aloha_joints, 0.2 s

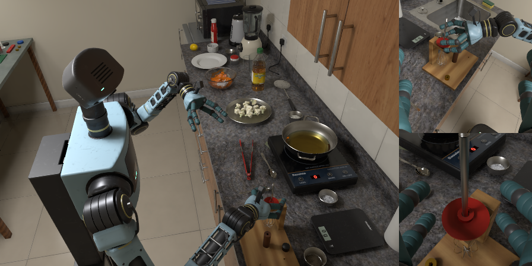R joints 15 31 -33 108 35 -35 89, 566 -67 191, 72 57 -39, 62 -79 0, 66, tips 19 -41 131, 19 41 131, -19 40 131, -19 -41 131. L joints 1 39 22 137 -81 79 -104, 396 170 396, 39 -84 -37, -85 -49 22, 112, tips 19 66 131, 19 -66 131, -19 -66 131, -19 66 131. Torso joints 859. Base. Camera 250 -749 1082, 9 78 -62, 99 -16 -6
[0.021, 0.679, 0.382, 2.393, -1.422, 1.381, -1.811, 1.00, 0.019, 0.066, 0.131, 0.019, -0.066, 0.131, -0.019, -0.066, 0.131, -0.019, 0.066, 0.131, 0.255, 0.542, -0.568, 1.884, 0.618, -0.602, 1.551, 0.59, 0.019, -0.041, 0.131, 0.019, 0.041, 0.131, -0.019, 0.040, 0.131, -0.019, -0.041, 0.131, 0.859, 0.000, 0.000, 0.000]

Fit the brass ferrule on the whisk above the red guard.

[0.019, 0.678, 0.383, 2.396, -1.422, 1.381, -1.811, 1.00, 0.019, 0.066, 0.131, 0.019, -0.066, 0.131, -0.019, -0.066, 0.131, -0.019, 0.066, 0.131, 0.114, 0.669, -0.502, 2.039, 0.624, -0.578, 1.599, 0.59, 0.019, -0.041, 0.131, 0.019, 0.041, 0.131, -0.019, 0.040, 0.131, -0.019, -0.040, 0.131, 0.860, 0.000, 0.000, 0.000]
